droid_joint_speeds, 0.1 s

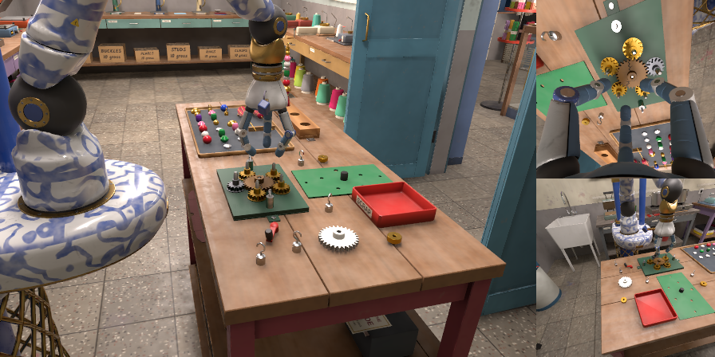R joints 15 21 31 116 -14 46 -107, 448 84 961, 0 1 -100, -66 75 0, 48, tips 0 -33 147, 27 16 147, -27 16 147. Torso joints 544. Base. Camera 219 -740 1300, 25 87 -44, 96 -27 2

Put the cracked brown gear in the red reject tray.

[-0.11, 0.13, -0.06, 0.13, -0.13, -0.24, 0.17, 0.65, 0.000, 0.000, 0.000, 0.000, 0.000, 0.000, 0.000, 0.000, 0.000, 0.000, 0.000, 0.000, 0.00]
